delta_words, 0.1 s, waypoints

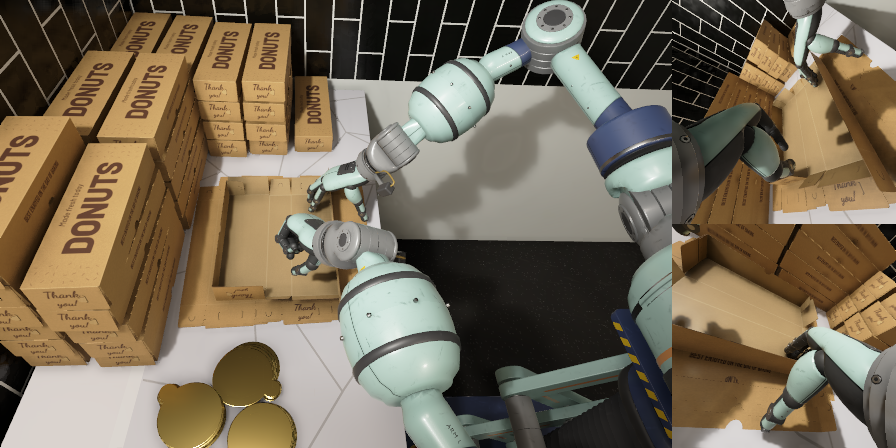R 40 681 604, 4 100 -1, -96 4 27, 96, tips 15 -12 123, 21 106 124, 4 106 125, -13 107 122. L -43 599 414, -41 91 -6, 34 10 -93, 8, tips 16 -29 123, 16 -60 123, 6 -44 73, -10 -40 65. Camera 701, 4 77 64, 100 -5 0

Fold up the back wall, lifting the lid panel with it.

R right 4 down 8 tipnear 1 tipright 2 close 8t500500500m500490502 L left 20 near 10 tipnear 2 cw 3 tipleft 2 open 7t499505502i499490502m500500502r500500500
